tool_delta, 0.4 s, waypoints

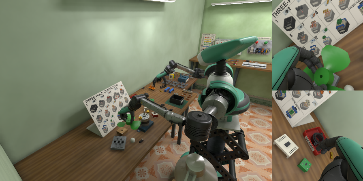R 198 570 1241, 0 100 1, -99 0 12, 88, tips 15 -5 125, 24 98 125, 7 98 126, -10 40 66, -21 39 59. L -72 598 776, 1 100 -1, 80 -1 -60, 31, tips 14 -23 125, 25 -70 125, 7 -68 125, -10 -43 56, -22 -42 51. Base. Camera 1578, -2 44 90, 100 4 0

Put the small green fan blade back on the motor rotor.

R500500500500500500501t500499500m500500500r500500500l500500499 L660495470498501502485t503482496i498510497m500508497r500501500l501501501 B500500500
